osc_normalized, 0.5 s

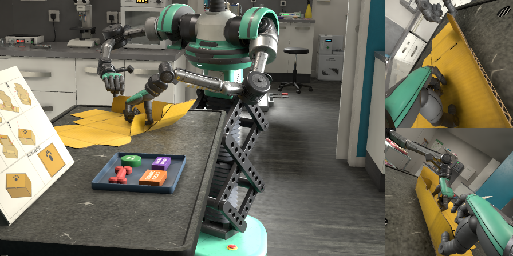R 468 -137 59, 31 49 -81, 43 69 58, 29, tips 16 16 107, 16 77 107, 6 43 75, -10 40 67, -22 39 60. L 550 20 0, 15 2 -99, -17 99 -1, 30, tips 16 -15 107, 16 -77 107, 6 -43 74, -9 -40 66, -22 -39 60. Base. Camera 2000 1317 484, -78 -57 -25, -59 81 2

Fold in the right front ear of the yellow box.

[0.197, 0.081, 0.018, 0.001, 0.000, 0.291, 0.40, 0.000, 0.000, 0.000, 0.000, 0.000, 0.000, 0.000, 0.000, 0.000, 0.000, 0.000, 0.000, 0.000, 0.000, 0.000, 0.000, 0.000, 0.000, 0.000, 0.000, 0.000, 0.31, 0.006, -0.003, 0.001, 0.000, 0.000, 0.000, 0.000, 0.000, 0.000, 0.000, 0.000, 0.000, 0.000, 0.000, 0.000, 0.000, 0.000, 0.000]
